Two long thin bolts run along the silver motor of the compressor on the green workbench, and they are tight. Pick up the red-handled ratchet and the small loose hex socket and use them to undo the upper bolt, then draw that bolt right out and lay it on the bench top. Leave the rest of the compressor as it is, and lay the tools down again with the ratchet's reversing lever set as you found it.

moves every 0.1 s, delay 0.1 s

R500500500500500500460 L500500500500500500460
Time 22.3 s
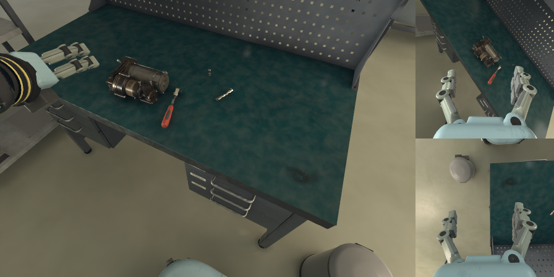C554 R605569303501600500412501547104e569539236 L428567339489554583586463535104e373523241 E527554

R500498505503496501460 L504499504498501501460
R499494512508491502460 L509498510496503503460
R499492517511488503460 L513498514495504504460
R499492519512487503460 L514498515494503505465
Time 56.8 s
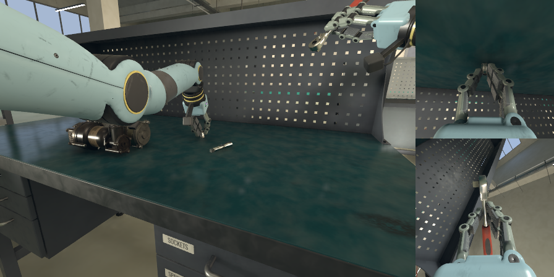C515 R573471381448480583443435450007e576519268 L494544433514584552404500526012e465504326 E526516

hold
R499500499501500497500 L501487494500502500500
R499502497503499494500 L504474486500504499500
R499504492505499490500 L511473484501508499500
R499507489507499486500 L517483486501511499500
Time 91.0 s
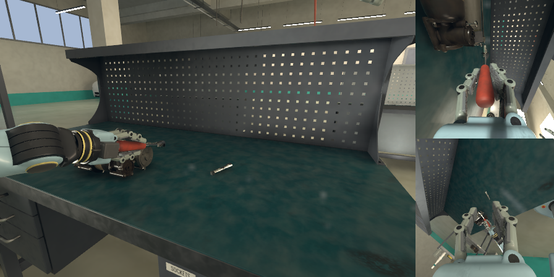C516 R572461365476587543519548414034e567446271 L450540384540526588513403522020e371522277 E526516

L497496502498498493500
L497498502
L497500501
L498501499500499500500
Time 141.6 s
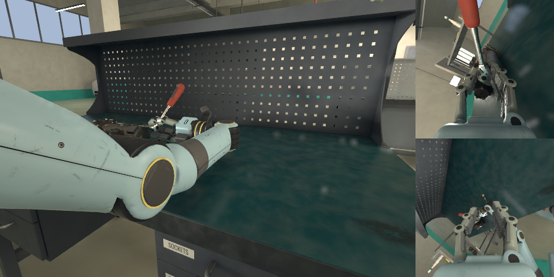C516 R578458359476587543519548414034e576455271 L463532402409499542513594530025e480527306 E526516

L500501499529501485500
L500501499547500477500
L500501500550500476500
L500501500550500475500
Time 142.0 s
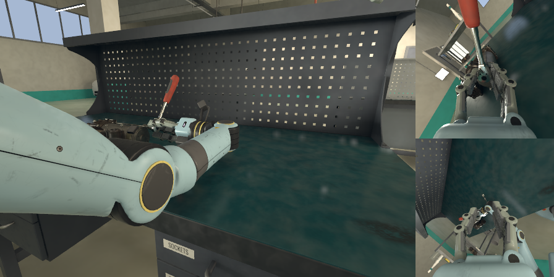C516 R578459359476587543519548414034e576455271 L463532401409499542534557574025e480528305 E526516

L500501500550500475500
L500500500550500476500
L500500500549500476500
L500500501549500476500
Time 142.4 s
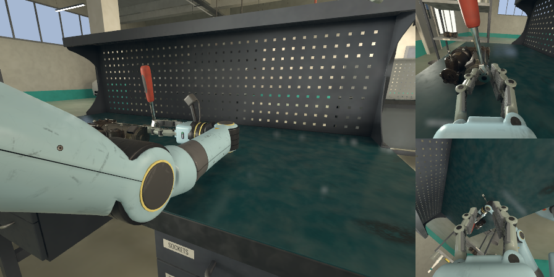C516 R578459359476587543519548414034e576455271 L463533402409500542541478588025e480528305 E526516

L501499501550500476500
L501499500550499476500
L501499500549500476500
L500498501549500476500
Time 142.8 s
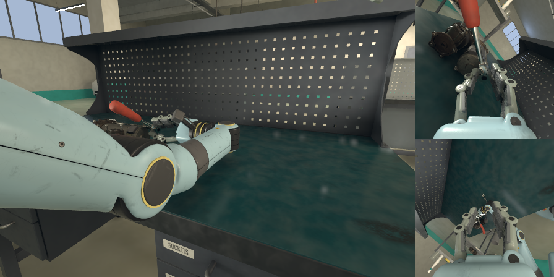C516 R578459359476587543519548414034e576455271 L463533402409500542521413545025e480527306 E526516

L500498501546500478500
L500498500529499486500
hold
L499498499501500500500
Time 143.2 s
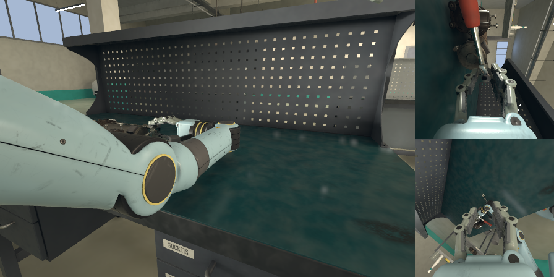C516 R578459359476587543519548414034e576455271 L463533402409501542500400503025e481526306 E526516

hold
hold
L499498499480500511500
L499498499459500521500
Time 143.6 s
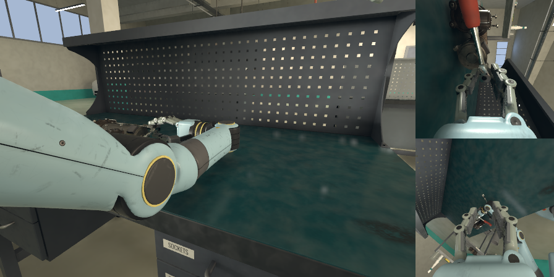C516 R578459359476587543519548414034e576455271 L463533402410500543506401514025e480527306 E526516

L499498498450500524500
L499498498450500524500
L499498498451500525500
L499498498451500525500
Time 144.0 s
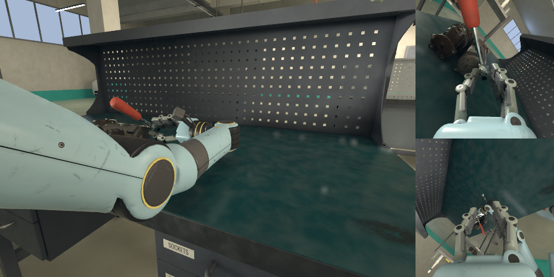C516 R578459359476587543519548414034e576455271 L463533402409501542535444575025e480527306 E526516

L499498499450500524500
L500498499450501524500
L500498499450501525500
L500498499450501525500
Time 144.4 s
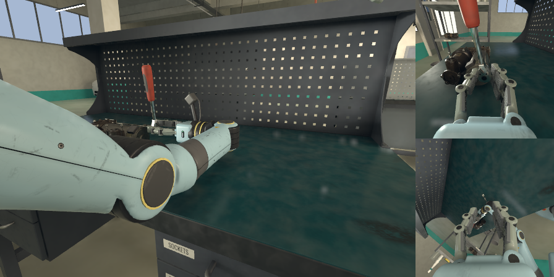C516 R578458359476587543519548414034e576455271 L463532401409500542541524588025e480527305 E526516

L500498500450500524500
L500499500451500523500
L501499500451501523500
L501499501457501520500
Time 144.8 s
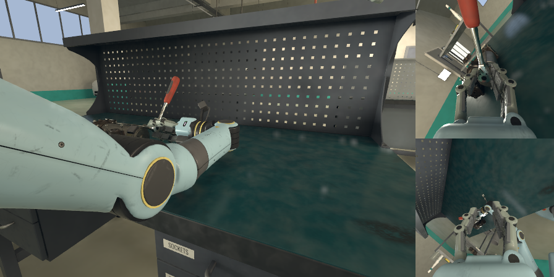C516 R578458359476587543519548414034e576455271 L463532401409500542520587544025e480527306 E526516

L500500500491501504500
L500501500529500486500
L500501499547500477500
L500501500550500475500
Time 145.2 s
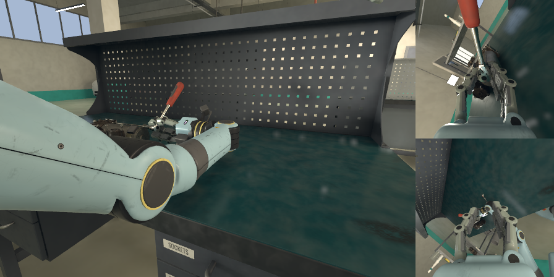C516 R578459359476587543519548414034e576455271 L463532401409500542528573562025e480527306 E526516

L500501500550500475500
L500501500550500476500
L500500500550500476500
L500500500550500476500
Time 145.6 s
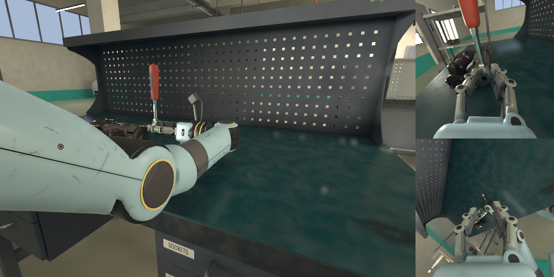C516 R578459359476587543519548414034e576455271 L463533401409500542542499591025e480527305 E526516

L501500500550500476500
L501499500549500477500
L500499501549500477500
L500499501550500476500
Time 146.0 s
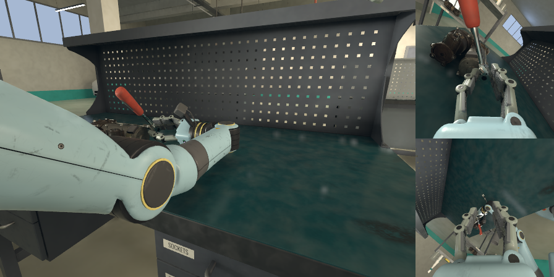C516 R578458359476587543519548414034e576455271 L463533402409500542528426561025e480527306 E526516

L500499501550500476500
L500498501542500479500
L500498500508500496500
L499499499471500514500
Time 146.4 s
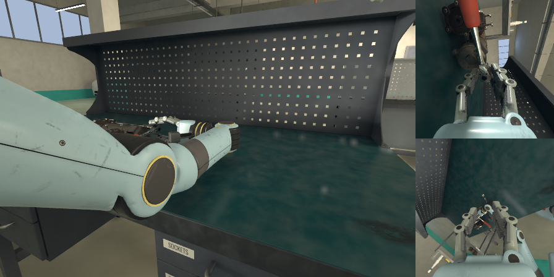C516 R578459359476587543519548414034e576455271 L463533402409501543507402516025e480526306 E526516

L499499498453500523500
L499499498450500525500
L499498498450500524500
L499498498450500524500
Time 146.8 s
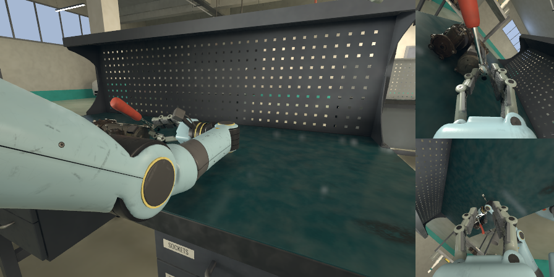C516 R578459359476587543519548414034e576455271 L463533402409500542535444575025e480527306 E526516

L500498499450500524500
L500498499450501525500
L500498499450501524500
L500498499451501524500
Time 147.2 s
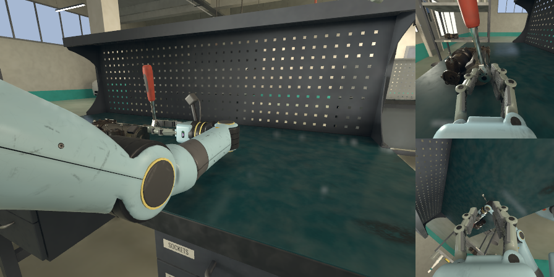C516 R578459359476587543519548414034e576455271 L463532401409501542541524588025e480527305 E526516

L500498500451500524500
L500498500450500524500
L500498501450501524500
L500498501457501520500
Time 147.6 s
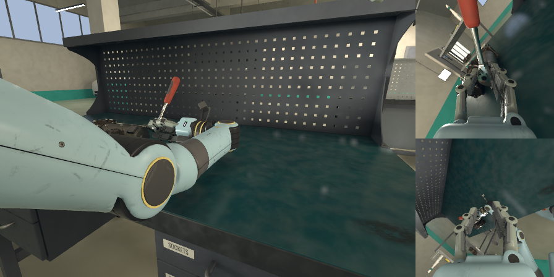C516 R578459359476587543519548414034e576455271 L463532401409500542520588543025e480527306 E526516

L500499500492501504500
L500500500530500486500
L500500500548500477500
L500500500550500476500
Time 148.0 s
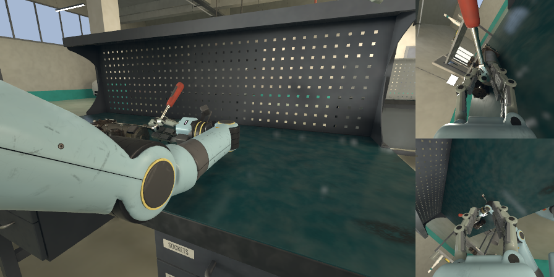C516 R578459359476587543519548414034e576455271 L463532402409500542529573562025e480527306 E526516

L499500499550500476500
L499500499550500476500
L500500500550500476500
L500500500550500476500
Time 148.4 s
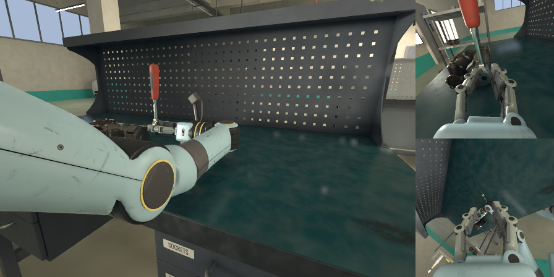C516 R578458359476587543519548414034e576455271 L463533401409500542542499591025e480527305 E526516

L500500500549500476500
L500500500549500476500
L500500501550500476500
L500499501550500476500
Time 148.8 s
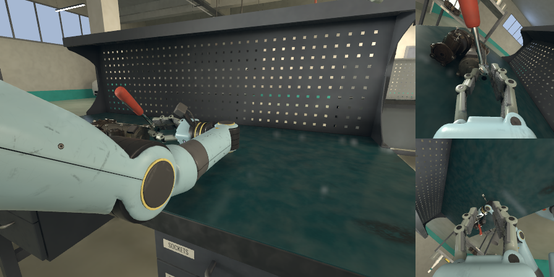C516 R578459359476587543519548414034e576455271 L463533402409500542528425560025e480527306 E526516

L500498501549500476500
L501498500542499480500
L500498499508499496500
L500498499471500514500
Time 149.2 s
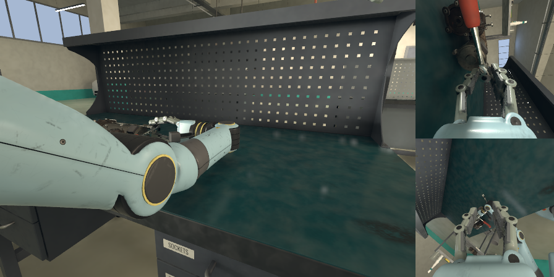C516 R578459359476587543519548414034e576455271 L463533402409501542507402517025e481526306 E526516

L499498498454501523500
L499499498451500525500
L499498498450500525500
L499498498450500524500
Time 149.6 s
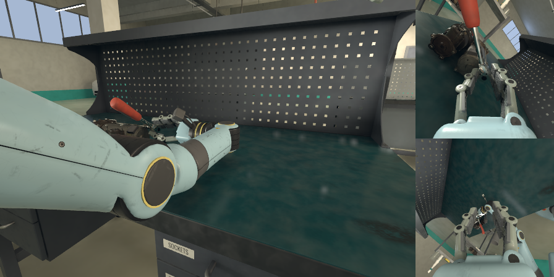C516 R578458359476587543519548414034e576455271 L463533402409500542535444575025e480527306 E526516

L499498498450500524500
L499499499450500524500
L500498499450500524500
L500498499450500524500
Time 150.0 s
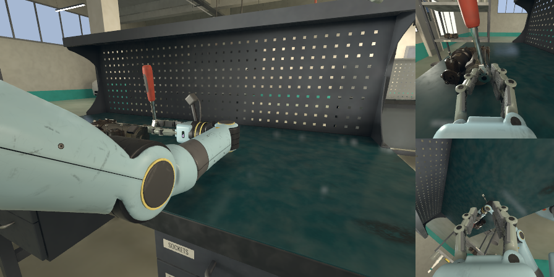C516 R578459359476587543519548414034e576455271 L463533401409500542541524588025e480527306 E526516

L500498499450501524500
L500498500451501524500
L500498500451500524500
L500498500454500523500
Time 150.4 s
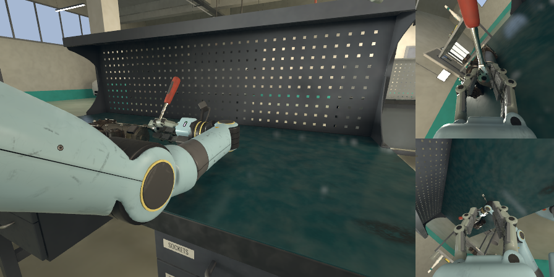C516 R578459359476587543519548414034e576455271 L463532402409500542521588543025e480527306 E526516

L500498499471500514500
L499498499490500505500
hold
hold
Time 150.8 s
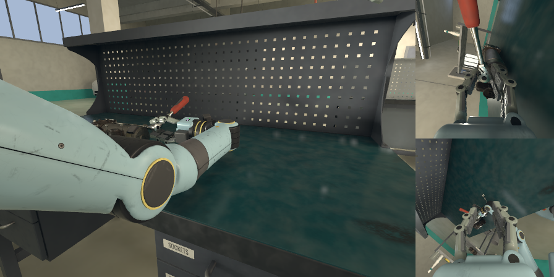C516 R578459359476587543519548414034e576455271 L463532402409500542509598519025e480527306 E526516

L500498500506500497500
L500498500512500494500
L499498500515500493500
L498499499516500492500
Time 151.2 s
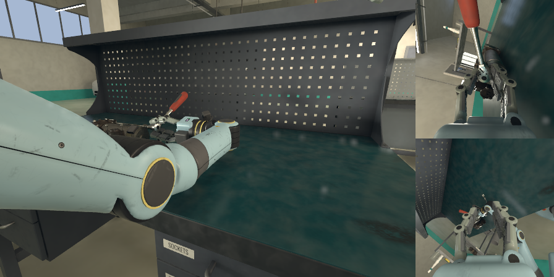C516 R578459359476587543519548414034e576455271 L463532402409500542515594532025e480527306 E526516

L498499500519500491500
L498499500521500490500
L498499500523500489500
L498500500525500488500
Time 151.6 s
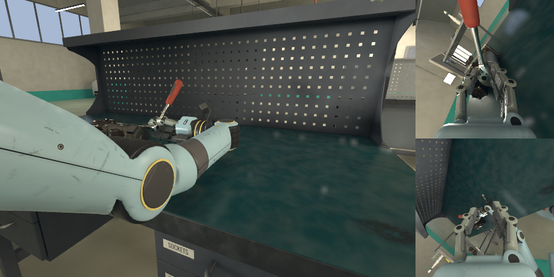C516 R578459359476587543519548414034e576455271 L463532402409500542527577558025e480528305 E526516

L498500500527500487500
L498500500529500486500
L498500500531500485500
L498500501533500484500
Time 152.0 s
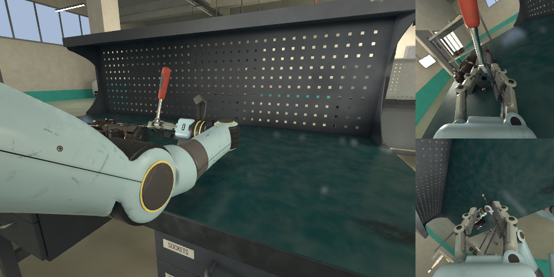C516 R578459359476587543519548414034e576455271 L463532401409500542539539583025e480528305 E526516

L498501501535500483500
L498500501537499482500
L498500501540499481500
L498500501542500480500
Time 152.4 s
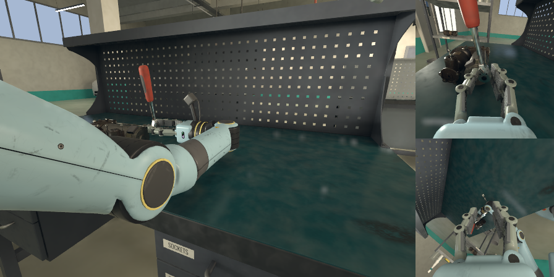C516 R578459359476587543519548414034e576455271 L463532402409500542541478589025e480527306 E526516

L498500501544500479500
L498499501545500478500
L498499502546500478500
L499499502546500479500
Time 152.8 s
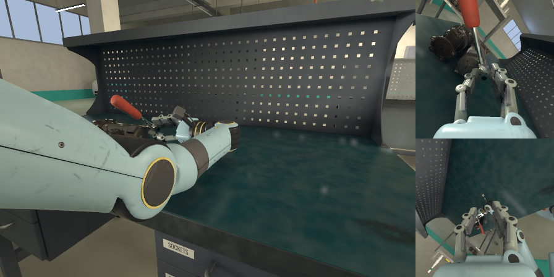C516 R578459359476587543519548414034e576455271 L463533402409501542524418552025e480527306 E526516

L498499502543500480500
L498498501537500482500
L498498501522500489500
hold
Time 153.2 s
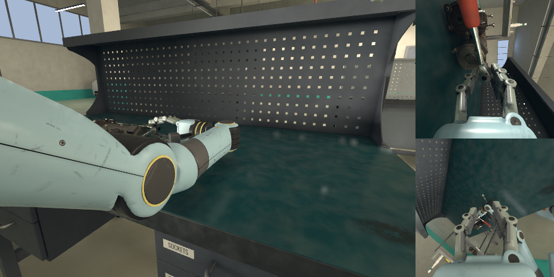C516 R578459359476587543519548414034e576455271 L463533402409501542501400503025e480526306 E526516

hold
hold
L502498498497500501500
L506498496494501501500
L507499495489502502500
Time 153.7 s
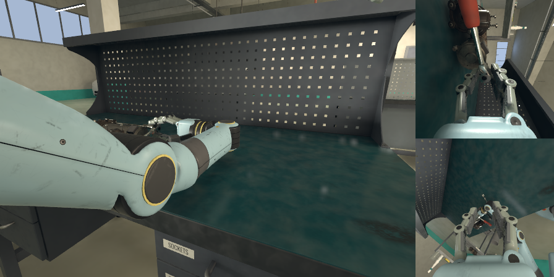C516 R578459359476587543519548414034e576455271 L464532402409501542501400505025e481527305 E526516

L504498496486503502500
R500499499 L502498497484503502500
L502498498483503503500
L502498498483503504500
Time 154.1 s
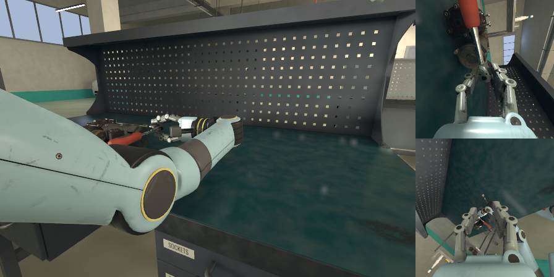C516 R578458359476587543519548414034e576455271 L466532401411509545504403526025e481530303 E526516

L501498498484502504500
L501498498485501505500
L501498499484500507500
L500499499484500507500
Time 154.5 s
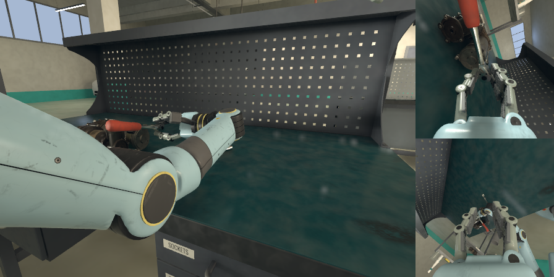C516 R578458359476587543519548414034e576455271 L467532400412514545511413548025e481529303 E526516

L500498500485500507500
L500498500485500507500
L500498499486500507500
L500499499491500504500
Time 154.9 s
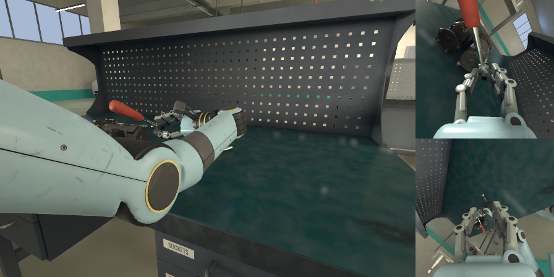C516 R578458359476587543519548414034e576455271 L467532400410515542519428566025e482527305 E526516

hold
hold
hold
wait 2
L499500499
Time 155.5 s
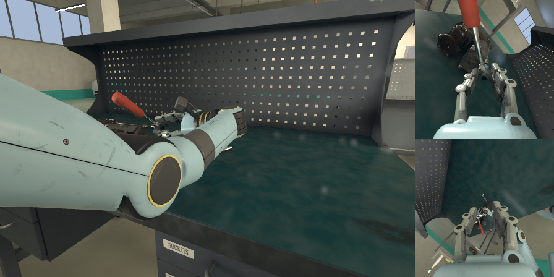C516 R578458359476587543519548414034e576455271 L467532400410515541520431570025e482526305 E526516

hold
hold
L500498500500500501500
hold
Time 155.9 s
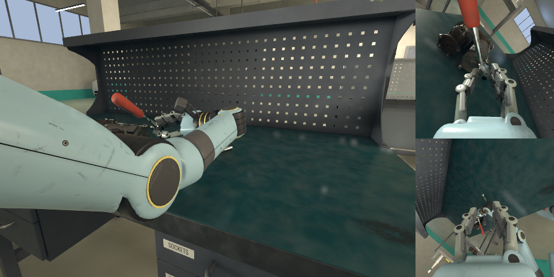C516 R578458359476587543519548414034e576455271 L467532400410514541521432570025e482526305 E526516

L500499500498500501500
L498500500493500504500
L496500500488501508500
L495500501486501510500
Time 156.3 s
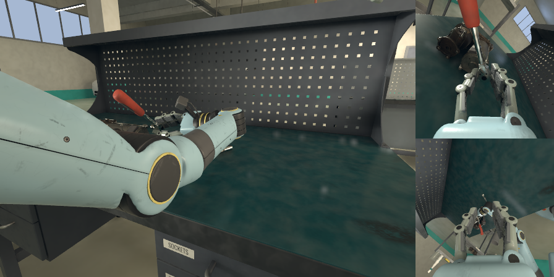C516 R578458359476587543519548414034e576455271 L466532400409513540525440576025e482526306 E526516

L495501501485500510500
L496500501485500510500
L496500501486500509500
L496499501491500506500
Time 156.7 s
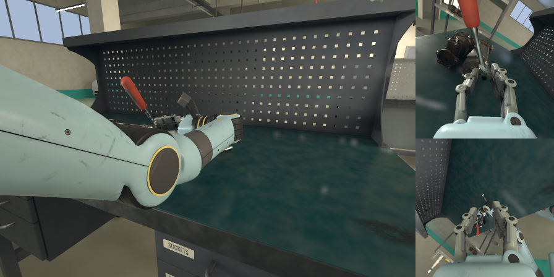C516 R578458359476587543519548414034e576455271 L464532401408508538532462587025e482523308 E526516

L497499501
L498499500
L498499500
L499499500
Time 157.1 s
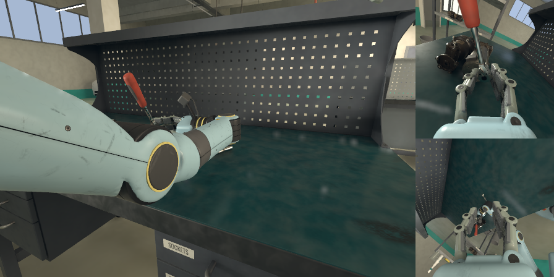C516 R578458359476587543519548414034e576455271 L463532401408508538533465588025e481523308 E526516

L499498501
hold
L499497501501500499500
L499497501507500496500
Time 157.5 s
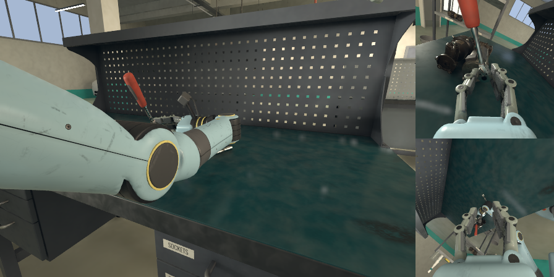C516 R578458359476587543519548414034e576455271 L463532402408508538533465588025e481523308 E526516

L499498501513500493500
L498498501516500492500
L498498501517500492500
L498498501517500492500
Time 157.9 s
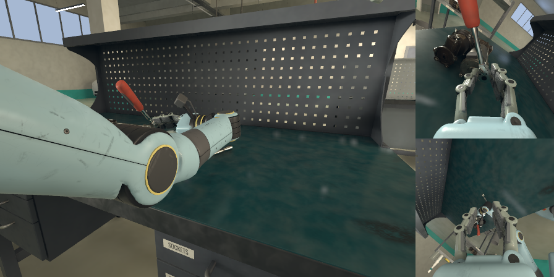C516 R578458359476587543519548414034e576455271 L463532402409510539527443578025e481524307 E526516

L498498501517500493500
L498498501517500493500
L498499501517500493500
L498498501516500492500
